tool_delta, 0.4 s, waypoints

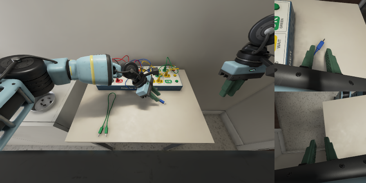R 350 306 216, 4 96 -29, -100 1 -9, 22. L 105 424 275, 68 71 -19, -27 0 -96, 27. Base. Head 0 54. Camera 1265, 0 81 59, 100 0 0

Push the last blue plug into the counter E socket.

R500500500 L499500536499500501501 B500500500
